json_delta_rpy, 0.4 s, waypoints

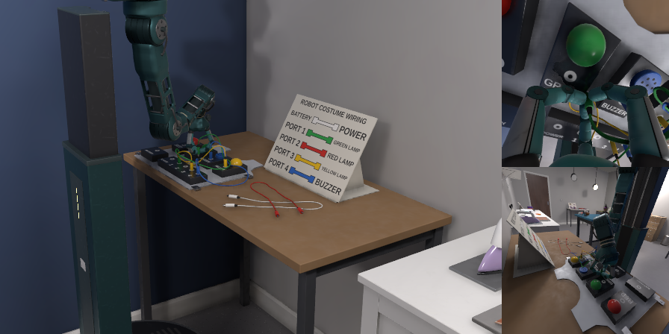R 371 241 37, 0 -6 -100, 3 -100 6, 7, tips 0 -8 133, 12 7 136, -11 7 137. Base. Camera -752 -1922 825, 50 80 -33, 85 -53 0

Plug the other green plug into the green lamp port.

{"arm": {"position": {"x": 2.0, "y": 9.1, "z": 20.5}, "rotation": {"roll": 3.5, "pitch": 0.1, "yaw": -2.3}, "grip": 0.00, "thumb": {"thumb_x": 0.0, "thumb_y": 2.6, "thumb_z": -1.0}, "index": {"index_x": -12.2, "index_y": -7.1, "index_z": -7.6}, "middle": {"middle_x": 11.9, "middle_y": -6.9, "middle_z": -8.4}}, "base": {"forward": 0.2, "left": 0.0, "turn_left": 0.0}}
